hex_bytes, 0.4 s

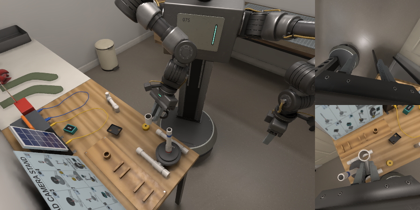R -27 591 483, -39 88 -26, -56 0 83, 14. L 434 644 419, 0 100 0, -59 0 -81, 60. Base. Camera 1587, -2 73 68, 100 2 0

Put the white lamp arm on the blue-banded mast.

71B52A6659328175D8FFF80080080080080080073E800800800
